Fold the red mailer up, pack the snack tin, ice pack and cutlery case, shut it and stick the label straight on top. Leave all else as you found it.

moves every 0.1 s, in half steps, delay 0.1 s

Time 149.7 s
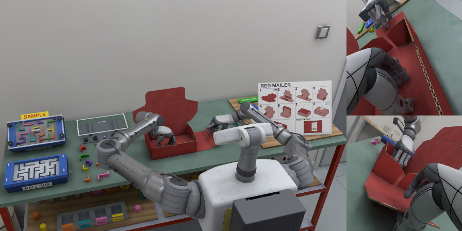C535 R559808652455589496411455493016t516528622i517574624m507547580r489543571e653778587 L496813629500600500411500455036t515473633i525421634m506422635r489418631e439749541

R460450488 Lt499503500
R458450488 Lm500498500
R458452486 Lt499504500i500498500
R454454485
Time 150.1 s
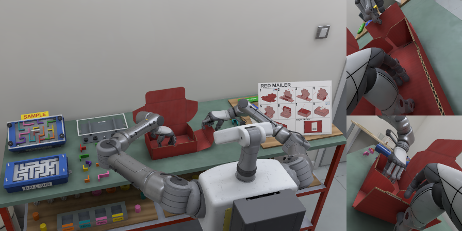C535 R551798649450587496414450493018t516526622i517574624m507547580r489543571e651776589 L497813629500600500411500455037t515474633i525422635m506421635r489418631e439749541

R451460484t501503499 Li500497501
R445464482t501506499
R441470481e469486514 Lm500498501
R441476481t501505499e466486515
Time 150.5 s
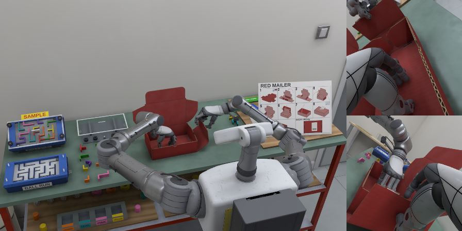C535 R541789646450587496414450493019t516525622i517574624m507547580r489543571e647772591 L497813629500600500411500455038t514475633i524423635m506420635r489418631e439749541

R441482481t501504499e465490513 Lt499504501
R441488481
R453482484t500502500
R493454496502500494500
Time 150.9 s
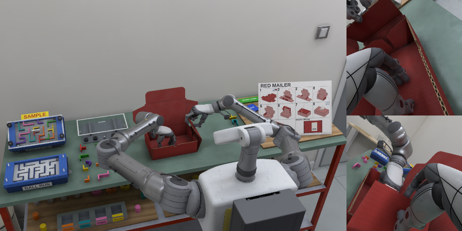C535 R528785642450587496414450493014t516530621i517574624m507547580r489543571e640770594 L497813629500600500411500455038t514475633i524423635m506420635r489418631e439750540

R537428509502500486500t500498501i500502500
R571438514502500480500t499493501i499505500
R589462515501500475500t498488501i499508500
R597476516502500471500i499508501
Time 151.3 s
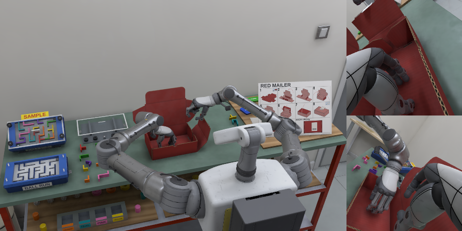C535 R534774643459591497409459493017t516528622i517576624m507547580r489543571e643760596 L497813629500600500411500455038t515475633i524422635m506420635r489418631e439749540

R590484514502500471500e534452497
R552492507501500484500e516466501
R516498503500500494500e502488501
hold
